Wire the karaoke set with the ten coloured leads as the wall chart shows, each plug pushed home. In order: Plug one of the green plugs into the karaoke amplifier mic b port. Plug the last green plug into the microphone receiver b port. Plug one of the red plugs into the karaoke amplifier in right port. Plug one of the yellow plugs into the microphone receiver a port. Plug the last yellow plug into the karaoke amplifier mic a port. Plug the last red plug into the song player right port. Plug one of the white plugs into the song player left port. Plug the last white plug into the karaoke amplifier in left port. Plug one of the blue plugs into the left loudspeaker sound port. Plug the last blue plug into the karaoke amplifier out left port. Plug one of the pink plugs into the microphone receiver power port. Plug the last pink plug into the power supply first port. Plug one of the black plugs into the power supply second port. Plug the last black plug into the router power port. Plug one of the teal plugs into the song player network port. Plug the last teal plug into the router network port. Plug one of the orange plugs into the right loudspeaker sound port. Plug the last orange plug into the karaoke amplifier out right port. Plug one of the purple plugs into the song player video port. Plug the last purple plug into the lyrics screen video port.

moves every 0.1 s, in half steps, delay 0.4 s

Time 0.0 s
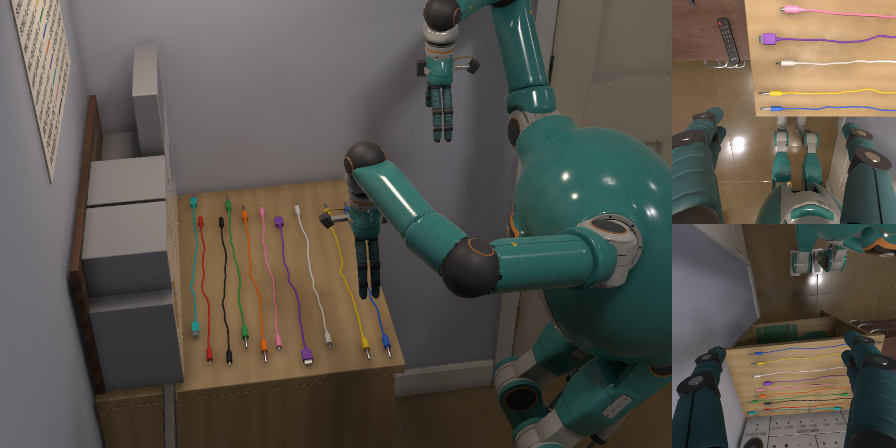C535 R552747693500600499512499401126t500425646i512574647m488574647e592699756 L513779608500600500489500599126t500575645i512426647m488426647e553731546

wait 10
R502492501e518482491 L500492500e496510500
R503478499e548450473 L502474501499500502500e490518502
R503464499501500503500e557430465 L502462501e490514506
R503464499e537440477 L501464498e494506508
R498476499500500500500e512460490 L498480499e494512508
R495496502499500497500e497484496 L497502501499500497500e493522505
Re496498498 Le494518503
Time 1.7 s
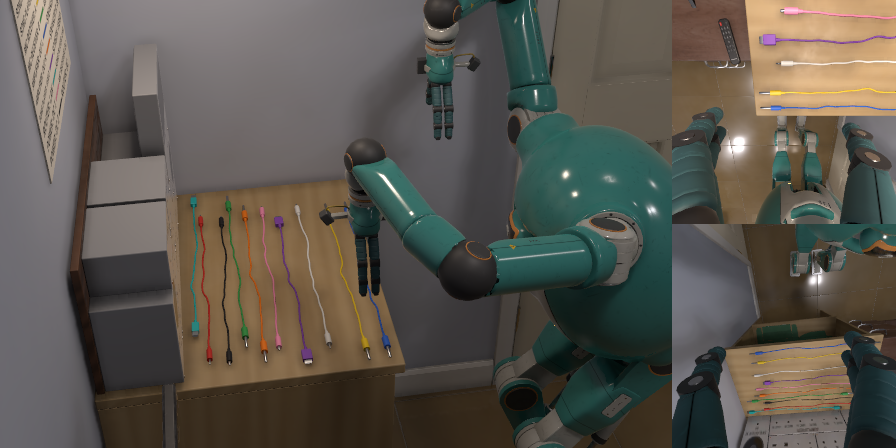C535 R552744693500600499512499401126t500425646i512574647m488574647e597695753 L513776608500600500489500599126t500575645i512426647m488426647e552733546

R500502500 L500502500
hold
hold
Rt500506500i500494500m500494500e494504503 L512496486e514486482
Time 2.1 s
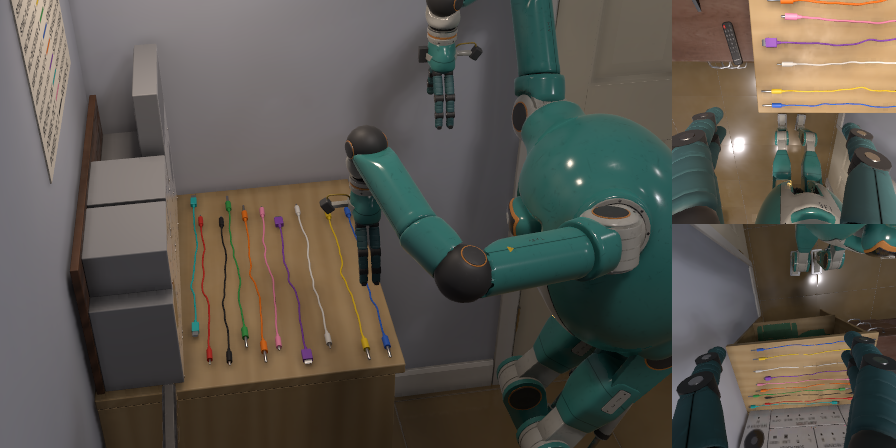C535 R552739693499600499512499401126t500425646i512574647m488574647e601685750 L513771608500600500489500599126t500575645i512426647m488426647e551736547

Rt500512500i500488500m500488500 L522492471e528472465
Rt500511500i500489500m500489500 L535488455e542464450
Rt500509499i500490499m500490499 L546486443e551470441
Rt500507500i500489500m500489500 L557484431e563480432
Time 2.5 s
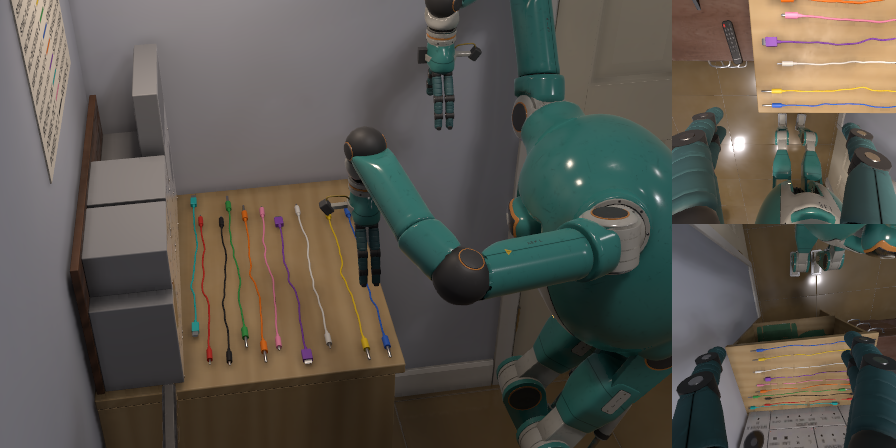C535 R552740693500600499512499401126t500425646i512574647m488574647e601686750 L513772608500600499489501599126t500575645i512426647m488426647e550737548

Rt500506500i500489500m500489500e495502502 L564484421501500498500e573490430
Rt500506500i500488500m500488500 L567478416e584492427
Rt500507500i500489497m500489497 L568480414e591488435
Rt500507499i500489492m500489492 L567480416
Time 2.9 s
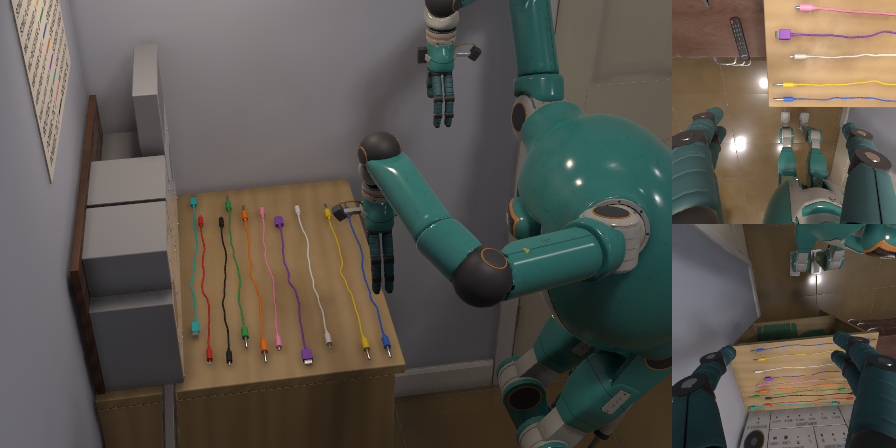C535 R552740693499600499512499401105t500438646i512560647m488560647e600686750 L520769599500600499489501599126t500575645i512426647m488426647e559730538

Rt500508500i500487486m500487486 L565482419
Rt500509497i500488487m500488487 L558484429
Rt500509494i500489492m500489492 L550486440
Rt500509491i500490497m500490497 L537488456
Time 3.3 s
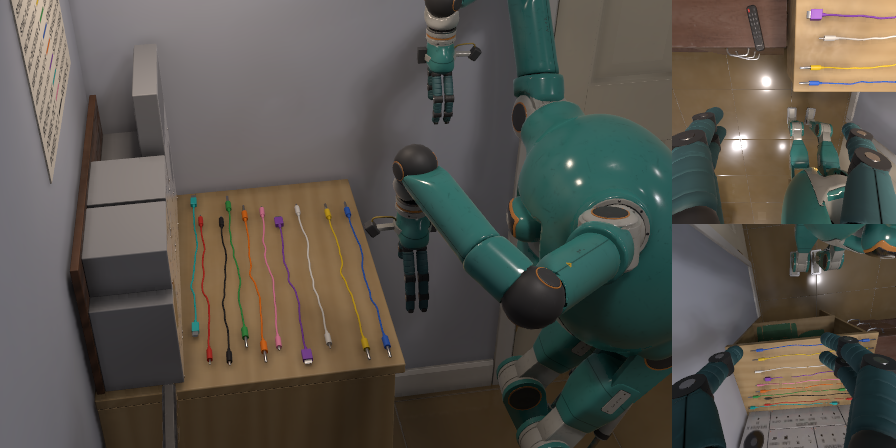C535 R552740693500600499512499401083t500446646i512546646m488546646e600686751 L535765581500600500489500599126t500575645i512426647m488426647e577727523

Rt500513487i500494499m500494499 L526492468
Rt500511489i500494499m500494499 L511496483500500500500
Rt500508494 L503498495
Rt500505498
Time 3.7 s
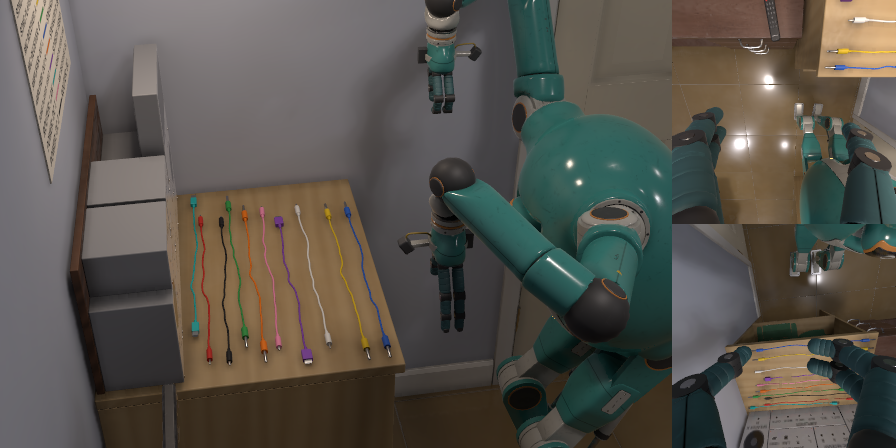C535 R552739693499600499512499401056t500457643i512530632m488530632e600687751 L548762566500600500489500599126t500575645i512426647m488426647e597726514

Rt500505500
Rt500506500
Rt500506499i500499499m500499499 B501500501
Rt500503500i500499500m500499500 B507504510
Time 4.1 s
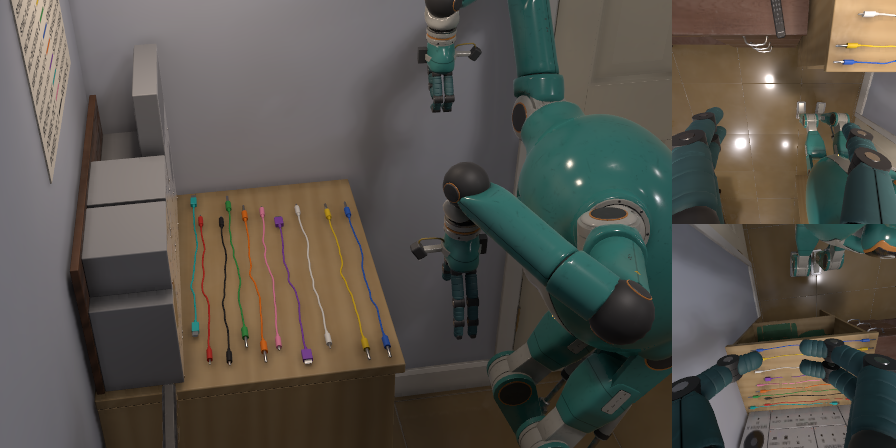C535 R552739693499600499512499401035t500471630i512522630m488522630e600687751 L551761561500600500489500599126t500575645i512426647m488426647e603725512

Rt500502498i500497499m500497499 B519511526
Rt500499501i500501501m500501501 B533518543
Rt500499501i500501501m500501501 B543525556
L492506494 B548528563
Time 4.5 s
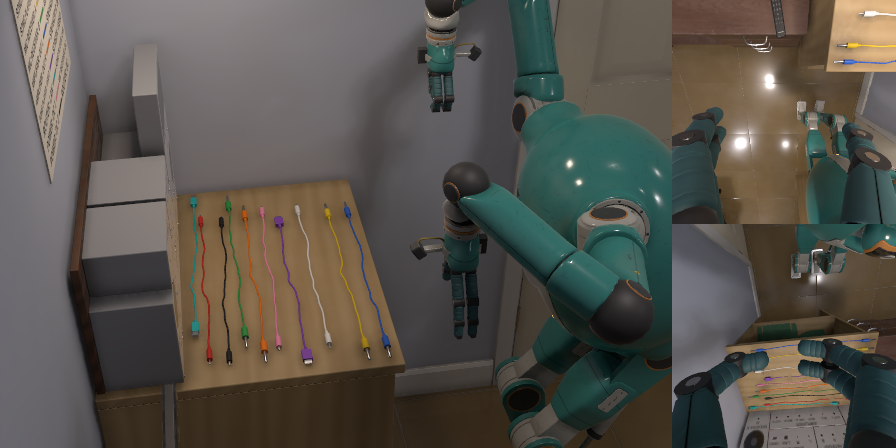C535 R552739693499600499512499401027t500477629i512521630m488521630e600686751 L551761561500600500489500599126t500575645i512426647m488426647e603725512

B549529564
B545526560
B536521549
B525514534
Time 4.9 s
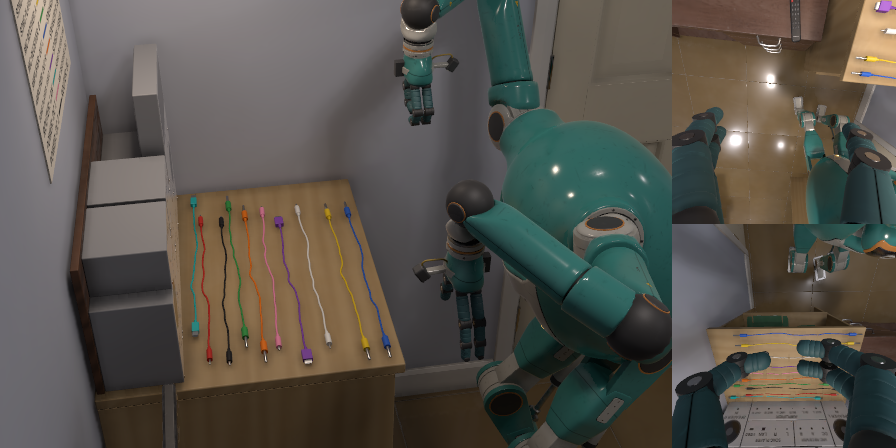C535 R536740675499600499524499403026t500478629i512521630m488521630e577687738 L550761544500600500477500597126t500575645i512426647m488426647e608725501

B512507516
hold
hold
hold
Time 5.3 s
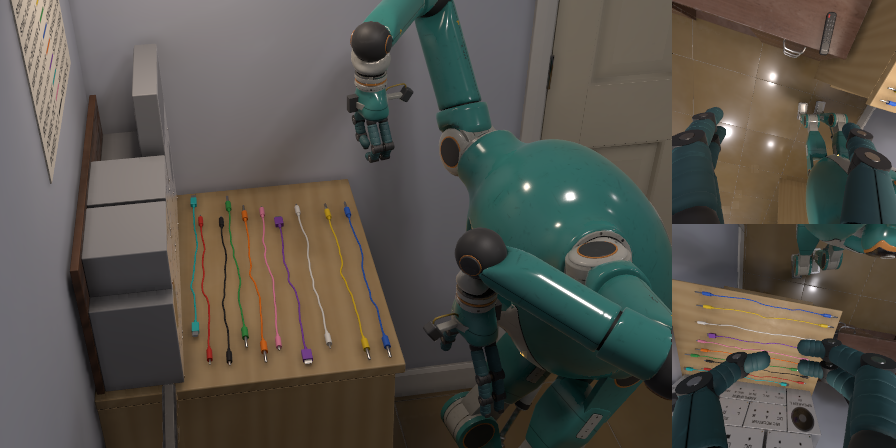C535 R515740642500600500541500409026t500478630i512521631m488521631e544686712 L552761516501600500460500592126t500575645i512426647m488426647e617725485

hold
hold
hold
hold
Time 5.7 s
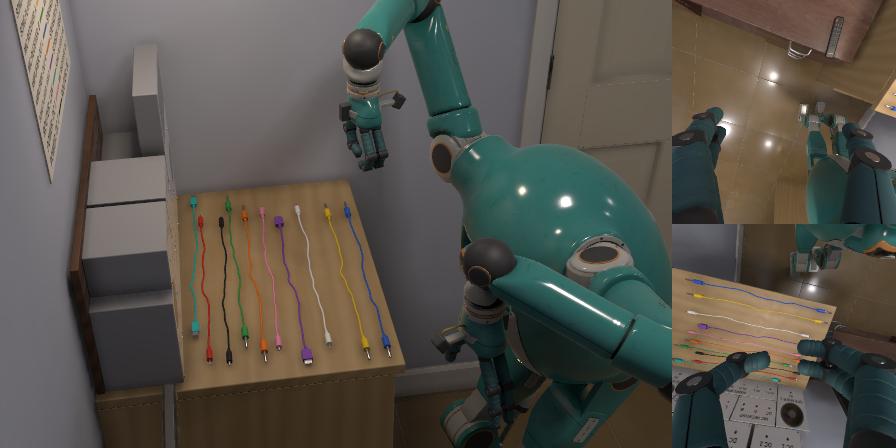C535 R513739638500600499543499410026t500478630i512521631m488521631e540686708 L554761512500600500458500591126t500575645i512426647m488426647e619725483

hold
hold
hold
R501500498498500499500
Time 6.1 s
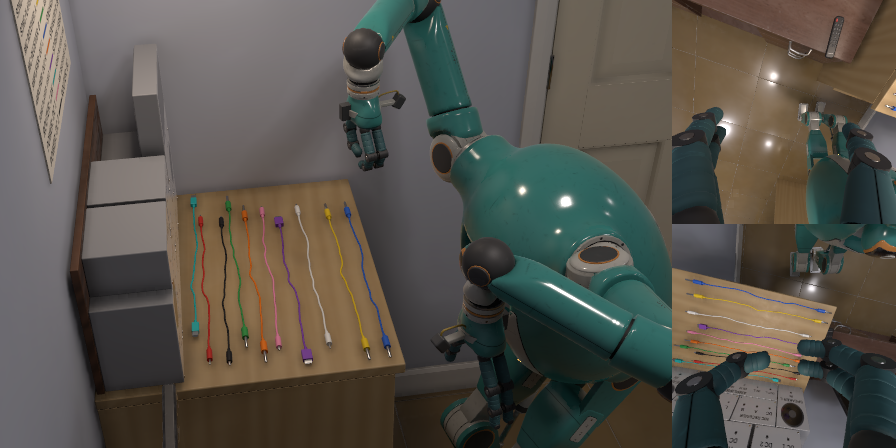C535 R513740638500600499543499410026t500478630i512521631m488521631e540686708 L554761512500600500458500591126t500575645i512426647m488426647e619725483

R504502493496500498500
R507506486493500496500
R509508480489500494500e502500501
R511508474485500494500e504500502
R515506467481500492500e503500504
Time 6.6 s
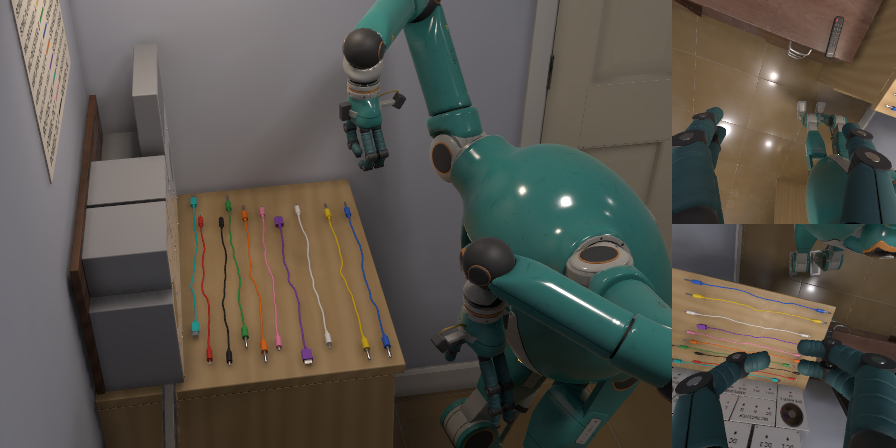C535 R513740637500600498543498410026t500478630i512521631m488521631e540687708 L554761512500600500458500591126t500575645i512426647m488426647e619725483

R518506462478500491500e501502503
R519506456474502489500e501502503
R522504450473504488500e500502504
R522500446469506486500e500502504
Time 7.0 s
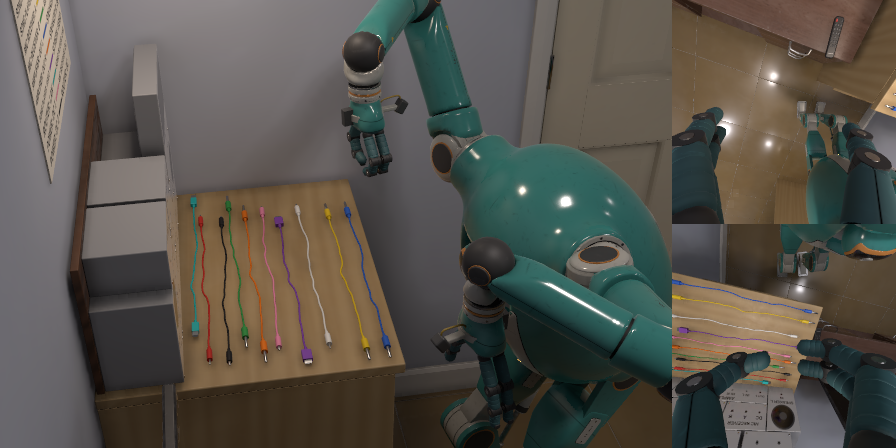C535 R515741632504599489543489410026t500478630i512521631m488521631e540687708 L554761512500600500458500591126t500575645i512426647m488426647e619725483

R519498442465510484500e502504505
R518492440464512483500e501504507
R514486439463516485500e501504507
R508482438461520484500e501504507
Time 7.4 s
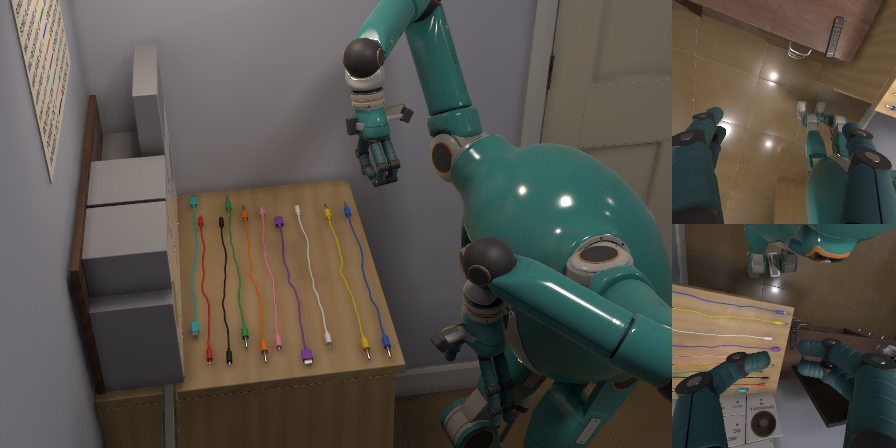C535 R520742622512595471539468414026t500478630i512521631m488521631e540687708 L554761512500600500458500591126t500575645i512426647m488426647e619725483

R498478440459524483500e501506507
R487474443459528483500e500506509
R478472448459534483500e502504510
R464470456460540481500e502504510
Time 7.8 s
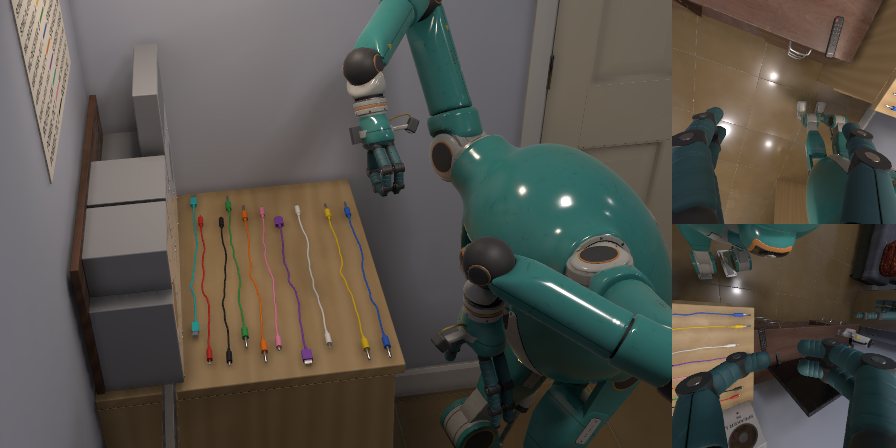C535 R524739608519581445525442422026t500478630i512521631m488521631e541687709 L554761512500600500458500591126t500575645i512426647m488426647e619725483

R452474468464544483500e502506510
R440480477466550482500e502506508
R430488492471554482500e502504508
R417496508475560482500e502504508
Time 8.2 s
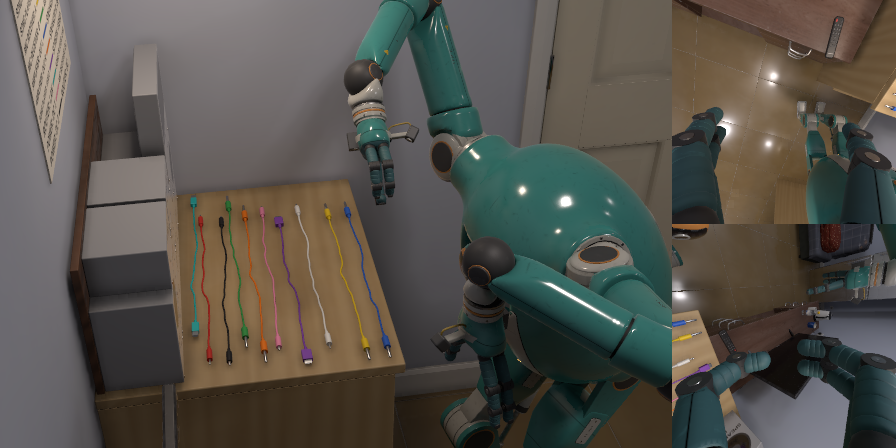C535 R520733596512559420499420441026t500478630i512521631m488521631e541688710 L554761512500600500458500591126t500575645i512426647m488426647e619725483

R408502528480562487500e503506511
R395494553484564501500e510510519
R387474581492566516500e519514528
R390466605503562524500e525518534
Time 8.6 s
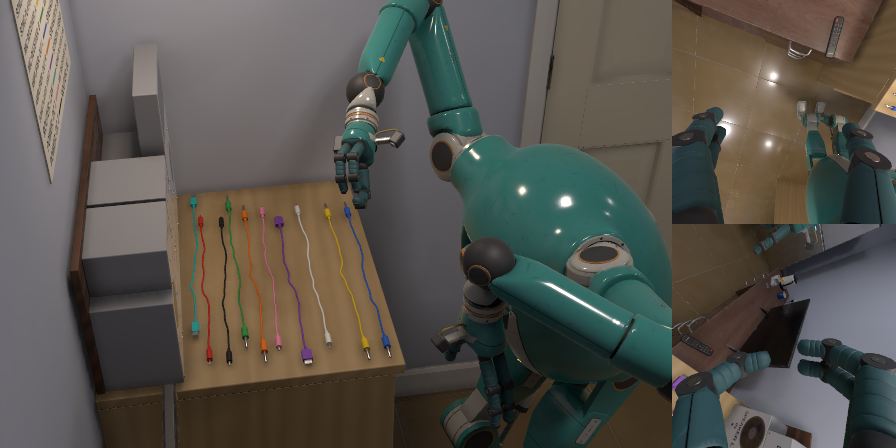C535 R505729592485539409469411467026t500478630i512521631m488521631e541689712 L554761512500600500458500591126t500575645i512426647m488426647e619725483

R403472619515558524500e526522536
R419490627524556515500e522526535
R439510633531552505500e521528534
R455526637537546495500e519528533
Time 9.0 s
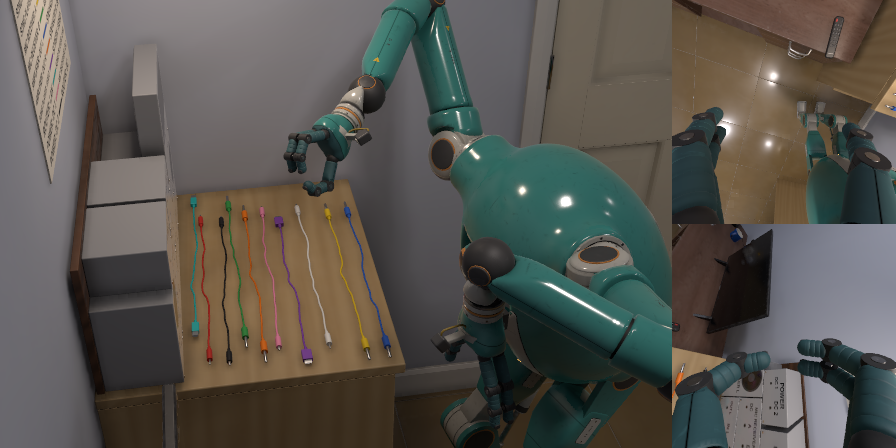C535 R481726606443529423463408493026t500478630i512521631m488521631e543691716 L554761512500600500458500591126t500575645i512426647m488426647e619725483

R459534646537544486500e514528530
R451532657533542481500e510528528
R448528663527540478500e507528524
R458534657524538476500e505526521
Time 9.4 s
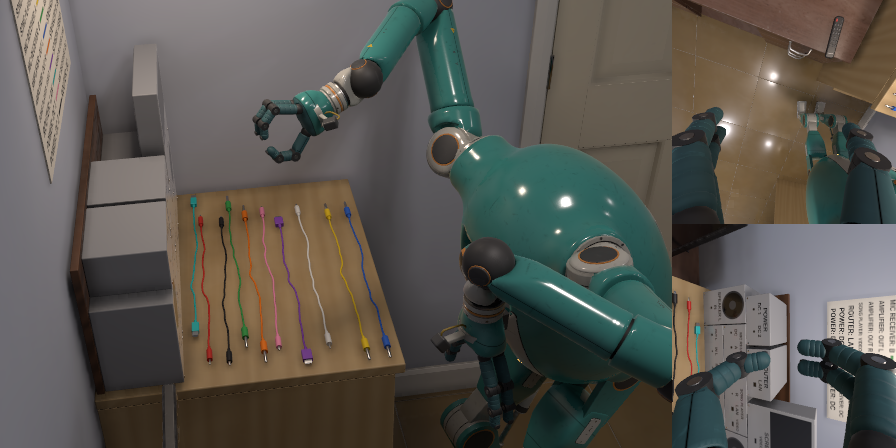C535 R465726634417535456466407488026t500478630i512521631m488521631e548697724 L554761512500600500458500591126t500575645i512426647m488426647e619725483

R473544649522534471500e501526519
R490550639520528467500e501526519
R503556631517524464500e501528519
R513558616513518462500e501526516
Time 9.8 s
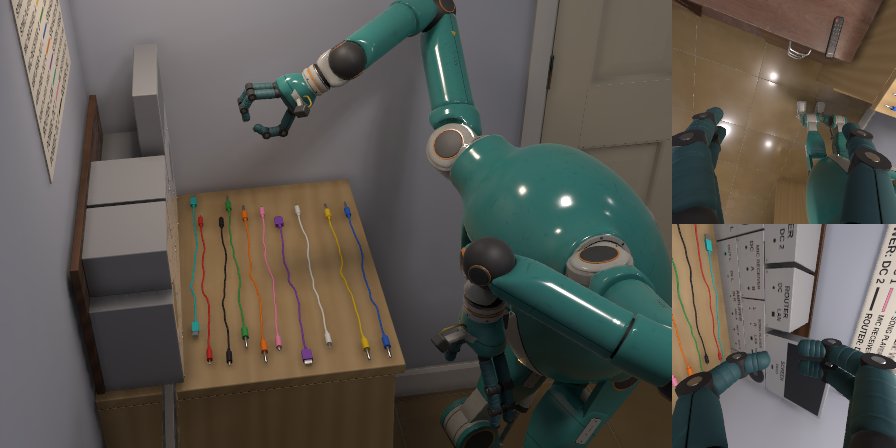C535 R455735669417555491447417481026t500478630i512521631m488521631e551703731 L554761512500600500458500591126t500575645i512426647m488426647e619725483

R522560604512514461500e499526515
R527560591509510462500e497524514
R531558578506506463500e498524512
R537556567504504463500e496522512
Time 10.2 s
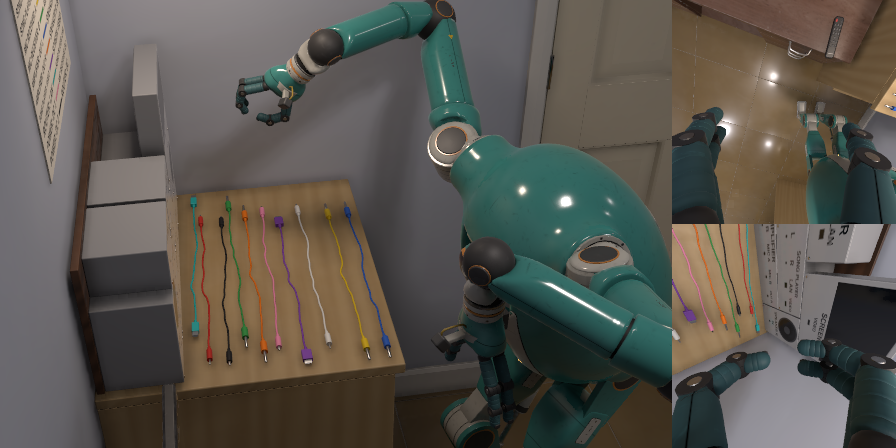C535 R455747698434574514425436483026t500478630i512521631m488521631e552709735 L554761512500600500458500591126t500575645i512426647m488426647e619725483

R539550555501502464500e497520510
R538546547499500468500e496518507
R534542538498500470500e496518507
R532534530496498473500e496516507
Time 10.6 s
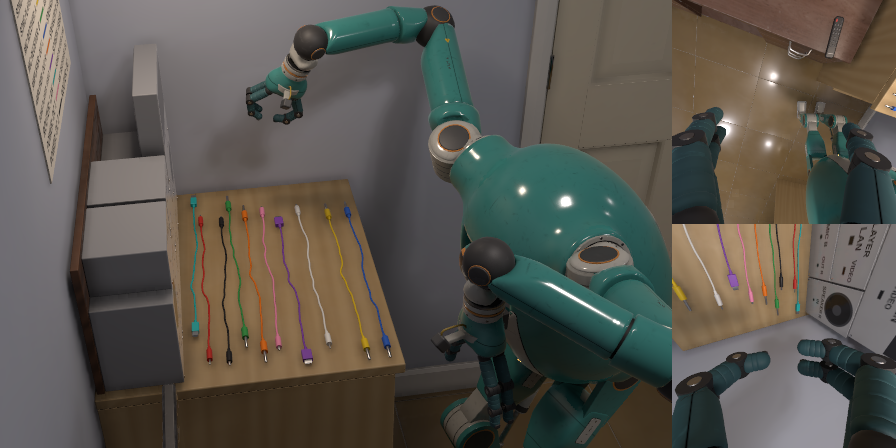C535 R462760716459589521409461484026t500478630i512521631m488521631e551715738 L554761512500600500458500591126t500575645i512426647m488426647e619725483

R530530525496498478500e497514505
R526526518497498480500e498510504
R522520514497498485500e498508504
R517514511498498487500e498508504
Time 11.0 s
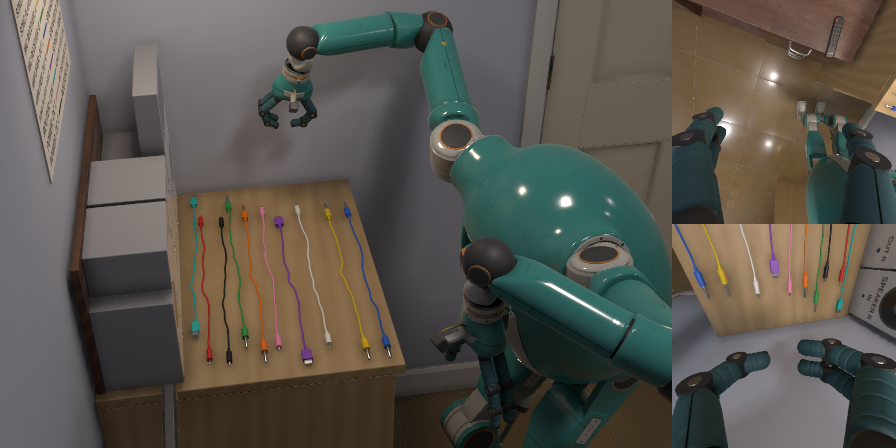C535 R470770726481596519403484484026t500478630i512521631m488521631e551719740 L554761512500600500458500591126t500575645i512426647m488426647e619725483

R511510508498498490500
R507508504
hold
hold
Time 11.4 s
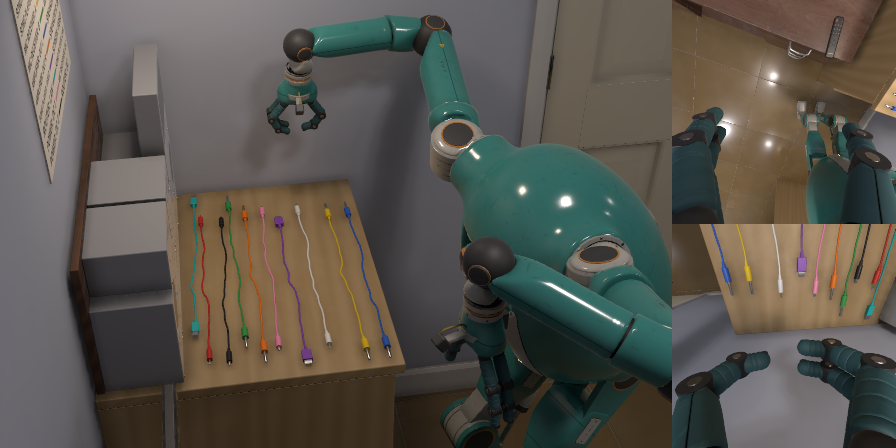C535 R476775730494599516402497483026t500478630i512521631m488521631e551722741 L554761512500600500458500591126t500575645i512426647m488426647e619725483

hold
R488510498
R472522497
R457536495
R445548493
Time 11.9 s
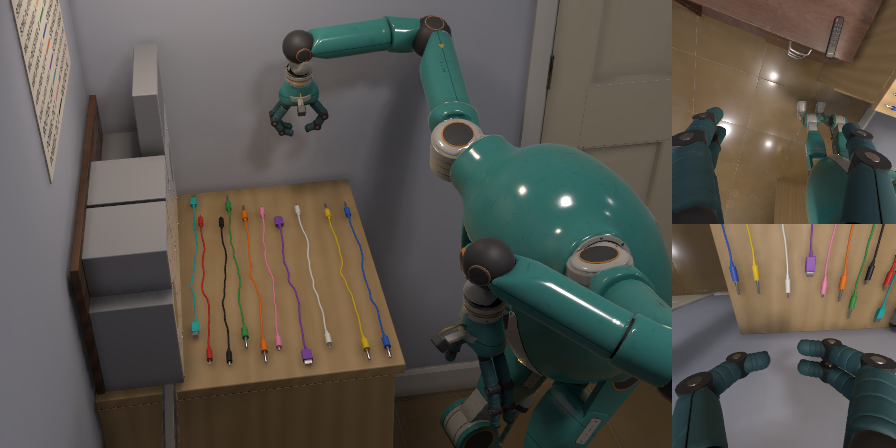C535 R477776730497599516402500482026t500478630i512521631m488521631e551722741 L554761512500600500458500591126t500575645i512426647m488426647e619725483

R430558490499500502500
R421566490
R416570487500500504500
R417570486499500506500
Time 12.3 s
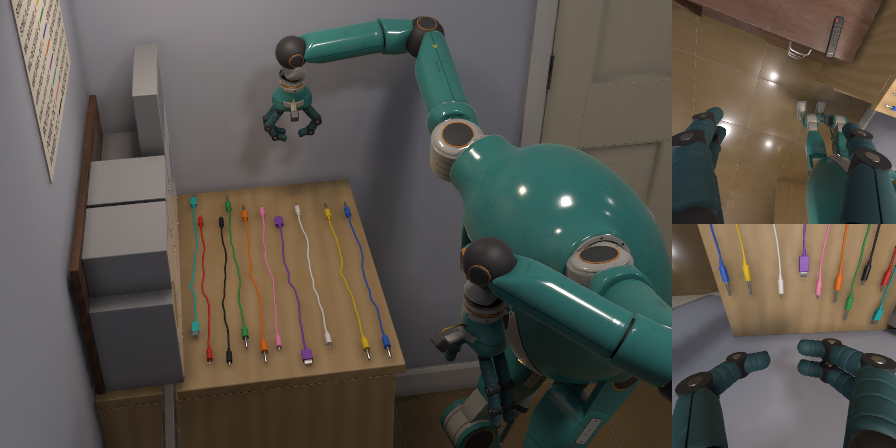C535 R472781730497599516402500482026t500478630i512521631m488521631e545722740 L554761512500600500458500591126t500575645i512426647m488426647e619725483

R420568485
R423568484500500504500
R432560487502500505500
R445552489
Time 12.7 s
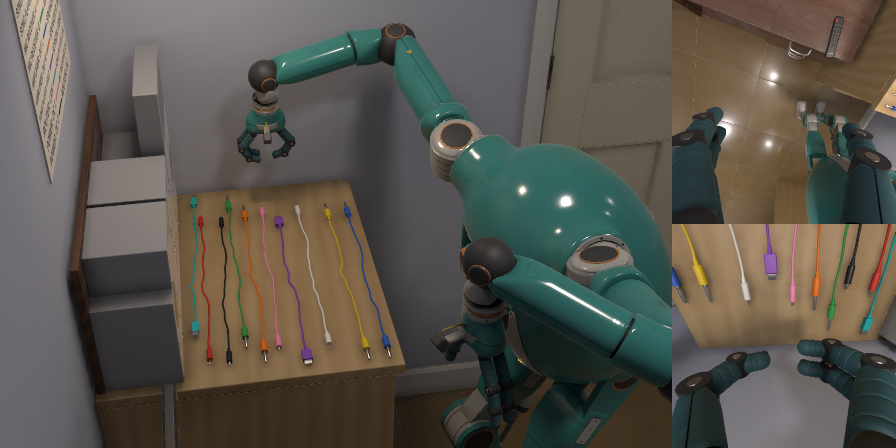C535 R455794727496599515402499482026t500478630i512521631m488521631e529725736 L554761512500600500458500591126t500575645i512426647m488426647e619725483

R461538493
R475528496499498502500
R488514498
hold
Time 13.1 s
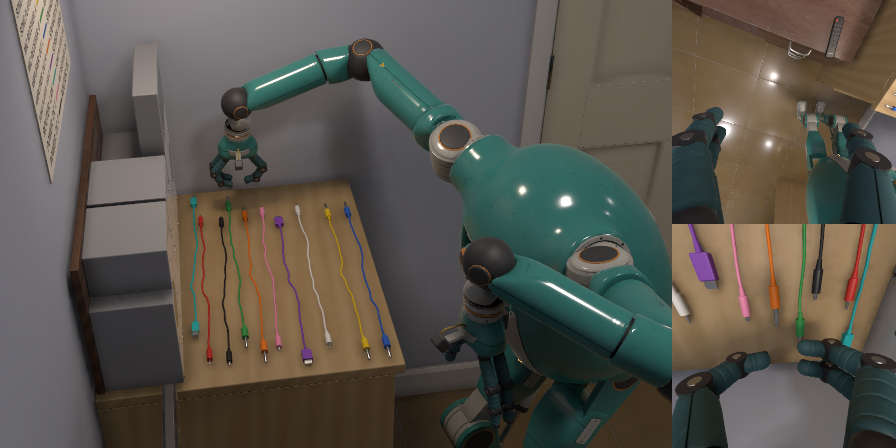C535 R439809724494599515402496482026t500478630i512521631m488521631e513731729 L554761512500600500458500591126t500575645i512426647m488426647e619725483

hold
hold
hold
R500506500501494498500
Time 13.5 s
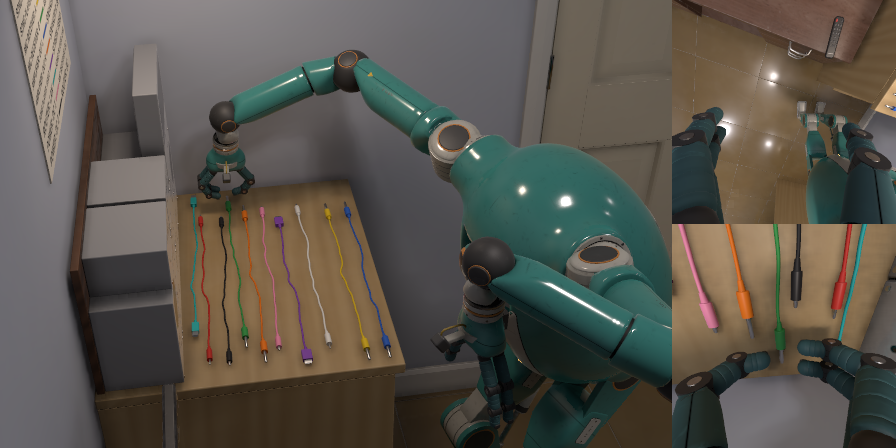C535 R432815723493599514402495482026t500478630i512521631m488521631e507735725 L554761512500600500458500591126t500575645i512426647m488426647e619725483

R503512499502488496500
R503516499503482495500
R503516499501476494500
R503518499502472492500
R503520499504470493500
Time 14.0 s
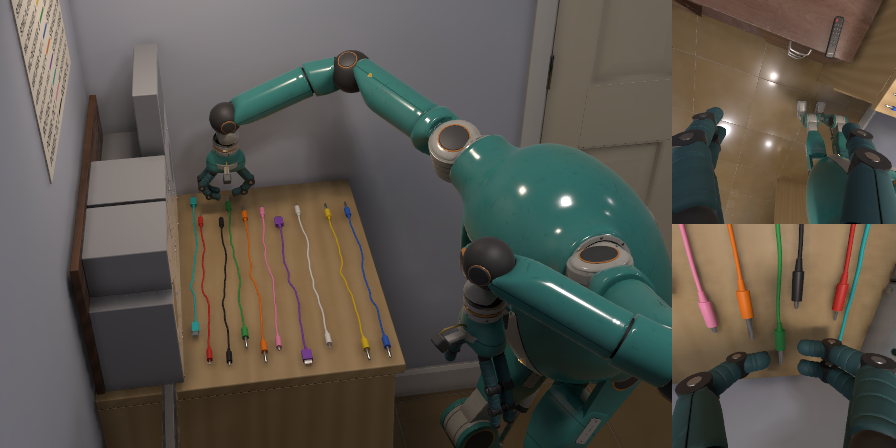C535 R433816723493599514402496479026t500478630i512521631m488521631e507735725 L554761512500600500458500591126t500575645i512426647m488426647e619725483

R503528499503478495500
R503534499502486496500t500505500i500496500m500496500e489504490
R501530498i500495500m500495500
R499520497500498500500t500505500i500495500m500495500
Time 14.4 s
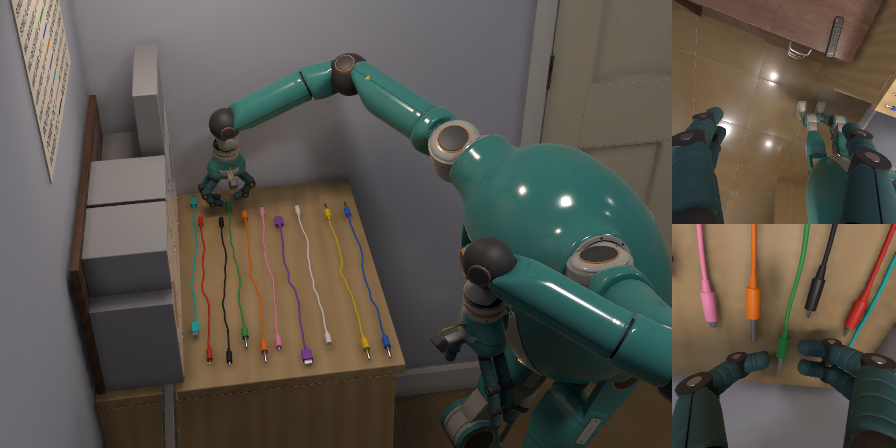C535 R433820722495599515408501461026t500478630i512521631m488521631e506736724 L554761512500600500458500591126t500575645i512426647m488426647e619725483

R503516499t500503500i500496501m500495500
Rt500503500i500497502m500495500
Ri500497502m500495500
Rt500503500i500497502m500495500
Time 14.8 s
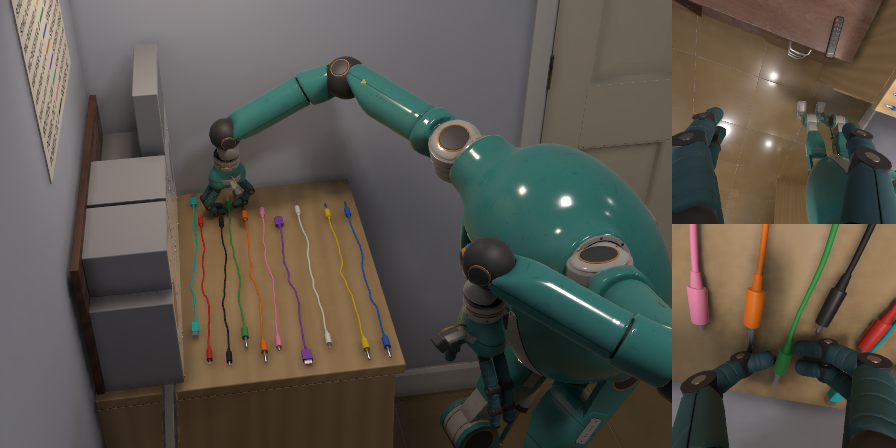C535 R433825722495599515412503453018t500482630i512517629m488517631e504738723 L554761512500600500458500591126t500575645i512426647m488426647e619725483

Rt500503500m500495500
Rt500499500i500502502m500499499
Rt500507495i500495498m500493495
Rt500516488i500488494m500486490
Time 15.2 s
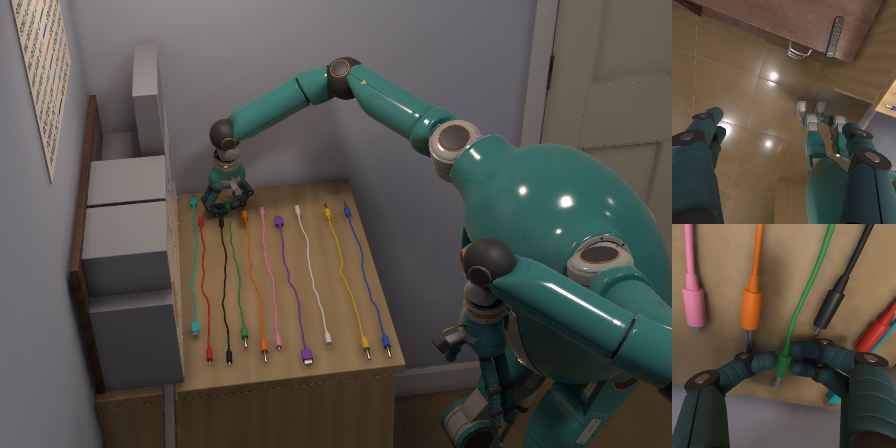C535 R433826722495599515412502453011t500485629i512514628m488512631e503738723 L554761512500600500458500591126t500575645i512426647m488426647e619725483

Rt500522483i500483491m500481487
Rt500521485i500484493m500481488
hold
Ri500485494
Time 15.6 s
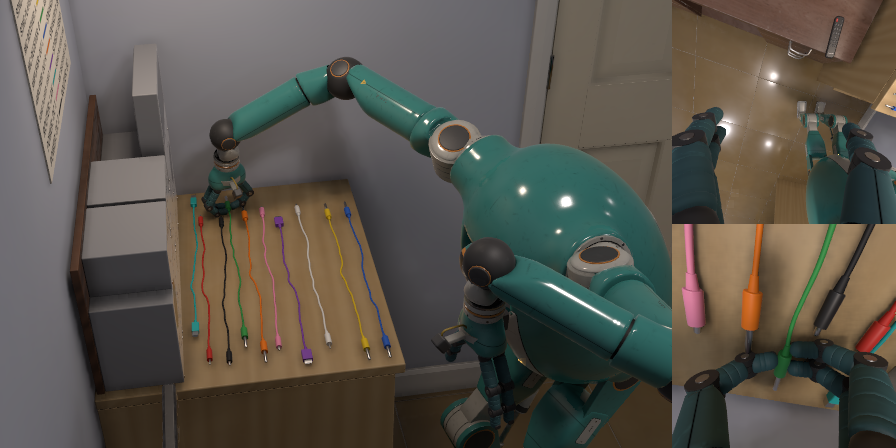C535 R433826722495599515412502453008t500486628i512513627m488510630e503738723 L554761512500600500458500591126t500575645i512426647m488426647e619725483

Ri500484493m500480488
hold
R503502504
R503484504
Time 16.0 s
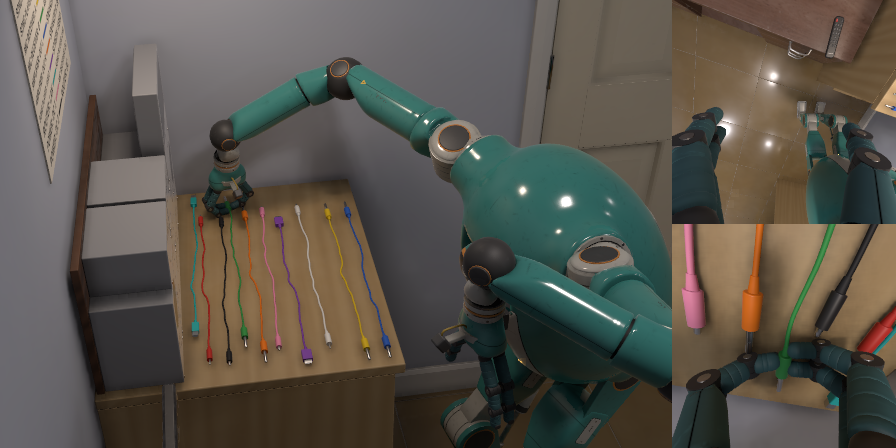C535 R433826722495599515412503453005t500488628i512511626m488510629e503738723 L554761512500600500458500591126t500575645i512426647m488426647e619725483

R503460499501492498500t500521484
R501436489500474500500t500520486i500485493m500481489
R503428477500460500500t500517488i500488494m500483491
R505434460500448500500t500516490i500488495m500484492
R505448444498444499500t500517489i500488494m500484491
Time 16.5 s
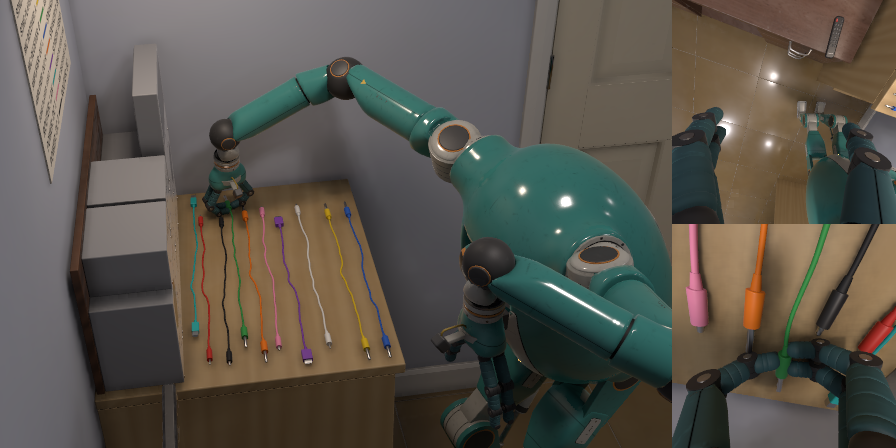C535 R434825722496599515412504453005t500488628i512511628m488510630e504738723 L554761512500600500458500591126t500575645i512426647m488426647e619725483

R503468434498442499500
R501488426498440499500
R496508426497442501500
R491520427497442501500
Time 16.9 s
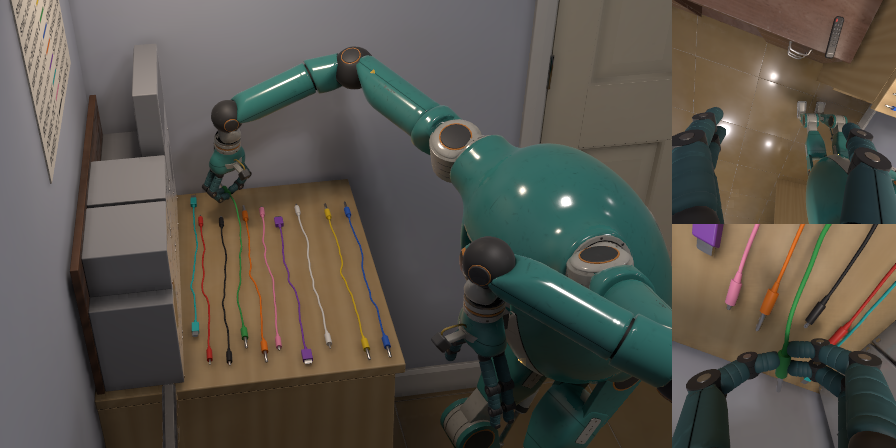C535 R434811717491599513429503430006t500488629i512511629m488510631e509733726 L554761512500600500458500591126t500575645i512426647m488426647e619725483

R486530427498442499500
R485534431498444499500
R484534437498450499500
R483530446498460499500e471514473
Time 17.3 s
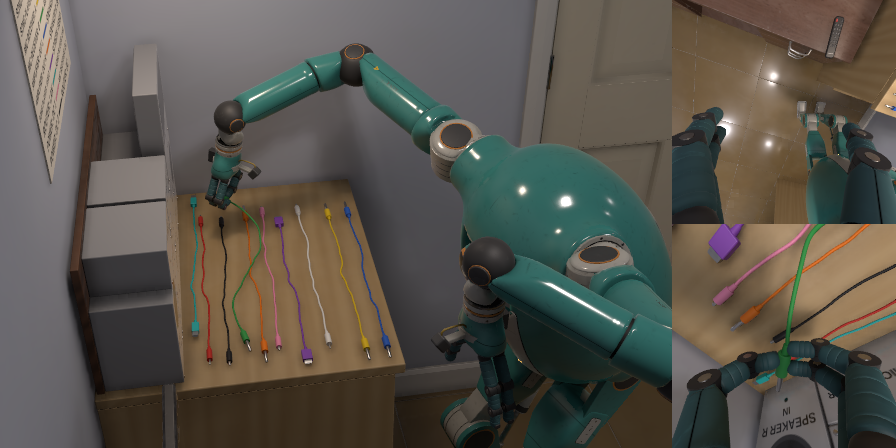C535 R434807702487599507465502406006t500488629i512511629m488510631e509732726 L554761512500600500458500591126t500575645i512426647m488426647e619725483

R484526458500470500500e473512474
R487520473500482500500e481510481
R494510490500492500500e491504491
R498502499
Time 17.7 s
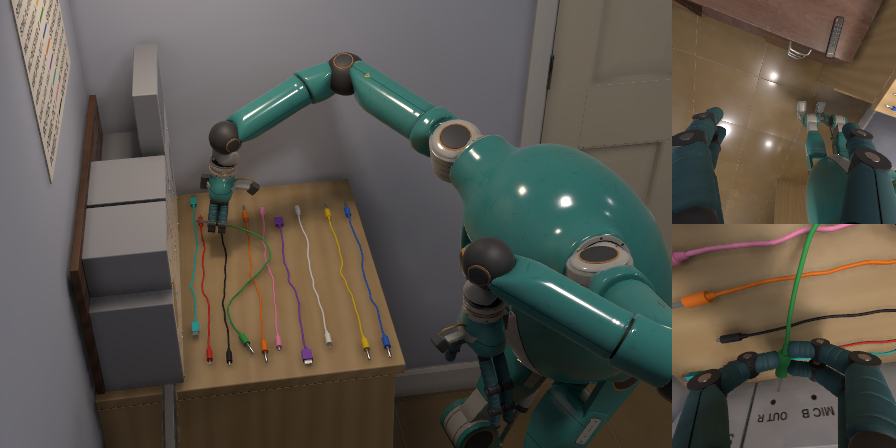C535 R431814687486599499506500400006t500488629i512511629m488510631e503735721 L554761512500600500458500591126t500575645i512426647m488426647e619725483

hold
R500500500
hold
hold
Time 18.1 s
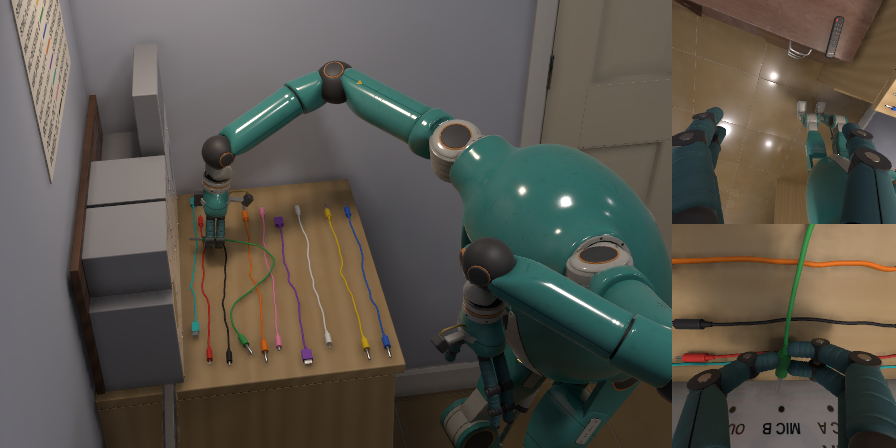C535 R429818680487599497522500402006t500488629i512511629m488510631e498737717 L554761512501600500458500591126t500575645i512426647m488426647e619725483

hold
hold
R496498500500496500500
R490496502500492500500
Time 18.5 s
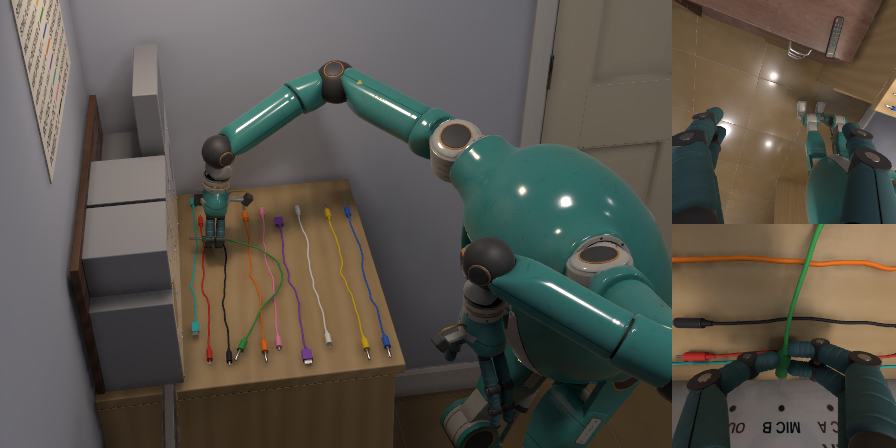C535 R429818681487599497522500402006t500488629i512511629m488510631e498737717 L554761512500600500458500591126t500575645i512426647m488426647e619725483

R488496501501492498500
R491496500501492498500
R489496499500490500500
R490496502500492500500
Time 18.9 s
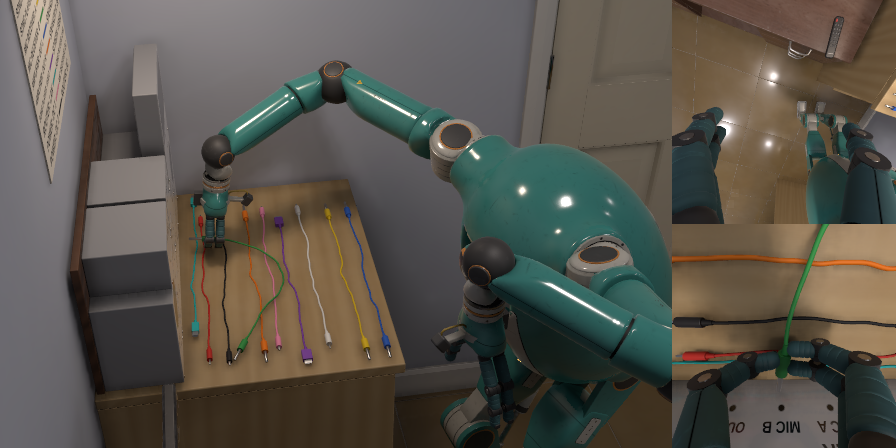C535 R428818681487599497523500403006t500488629i512511629m488510631e498737717 L554761512500600500458500591126t500575645i512426647m488426647e619725483

R490496502501492498500
R491496500501492498500
R489498499500494500500
R489498499
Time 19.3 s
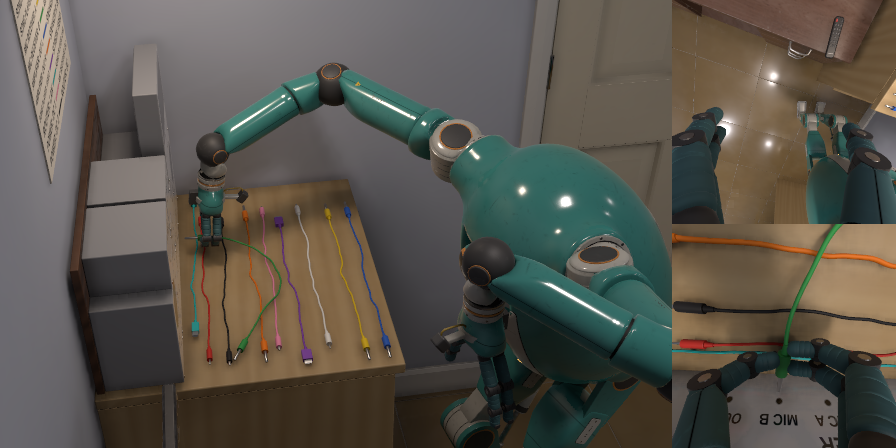C535 R426817680487599496529500404006t500488629i512511629m488510631e497738715 L554761512500600500458500591126t500575645i512426647m488426647e619725483

R489500499
R489500499
R489500499
R490500497
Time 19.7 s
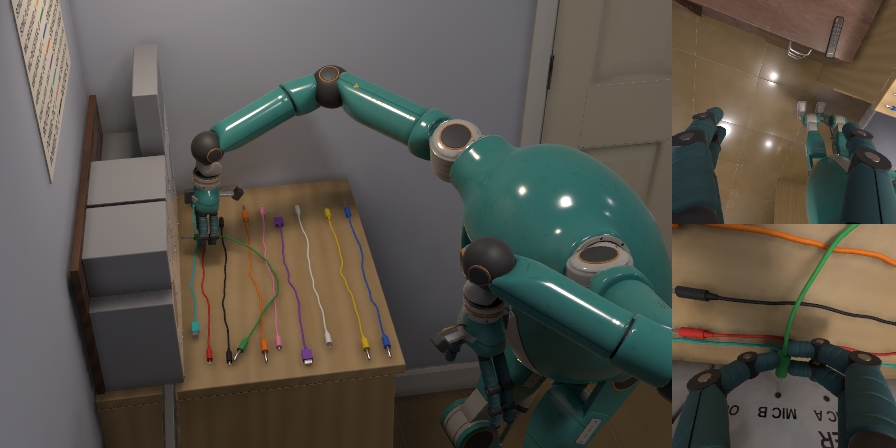C535 R424816681489599496535500406006t500488629i512511629m488510631e496739714 L554761512500600500458500591126t500575645i512426647m488426647e619725483

R489500499
R489500499
R489502499
R489502499
